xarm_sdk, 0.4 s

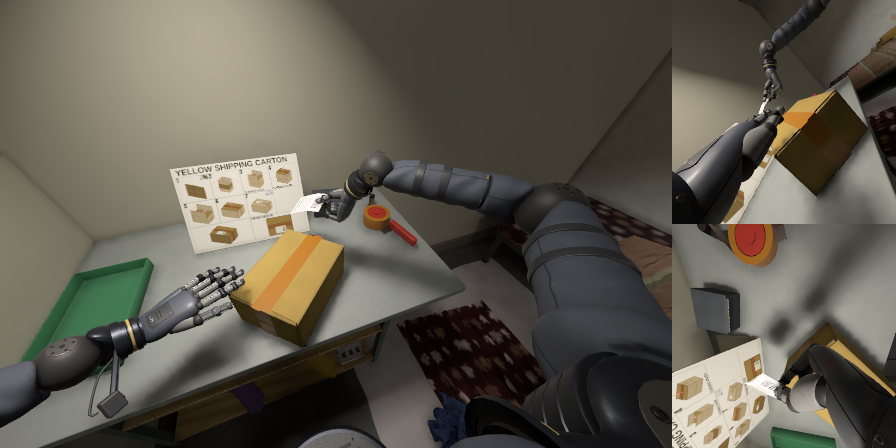R 651 -160 1009, 67 69 -28, -12 -27 -96, 0, tips 15 42 124, 17 52 125, 6 45 63, -10 43 56, -22 41 51. L 454 145 904, 30 -45 -84, -33 77 -54, 30, tips 56 -104 74, 27 -144 97, 4 -153 102, -17 -145 98, -40 -123 85. Base. Head -19 41. Camera 130 -31 1399, 71 -24 -66, -32 -95 0
right.set_servo_cartesian([651.4, -160.0, 1009.0, -106.2, -5.2, -42.4])
right.set_gripper_position(0)
right.move_thumb(15.1, 41.7, 124.0)
right.move_index(16.6, 51.9, 125.1)
right.move_middle(6.5, 44.8, 63.1)
right.move_ring(-10.1, 43.3, 55.9)
right.move_little(-21.9, 41.5, 50.9)
left.set_servo_cartesian([453.7, 145.5, 904.3, -147.4, 4.5, -153.8])
left.set_gripper_position(266)
left.move_thumb(55.8, -103.5, 74.1)
left.move_index(27.3, -143.8, 96.9)
left.move_middle(4.3, -153.2, 102.0)
left.move_ring(-17.5, -144.6, 97.7)
left.move_little(-40.0, -122.6, 84.7)
base.move(0.0, 0.0, 0.0)
head.move(-18.8, 41.4)

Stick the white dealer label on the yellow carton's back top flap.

right.set_servo_cartesian([644.5, -154.6, 1011.7, -106.9, -5.7, -38.4])
right.move_thumb(16.1, 53.4, 119.4)
right.move_index(18.3, 40.1, 120.1)
right.move_middle(6.5, 44.8, 63.0)
right.move_ring(-10.3, 43.5, 55.6)
right.move_little(-21.5, 41.5, 50.9)
left.set_servo_cartesian([451.0, 142.6, 902.0, -147.1, 4.3, -153.0])
left.set_gripper_position(261)
left.move_index(27.4, -143.4, 97.3)
left.move_middle(4.6, -152.6, 102.6)
left.move_ring(-17.5, -144.5, 97.8)
left.move_little(-39.9, -123.0, 84.8)
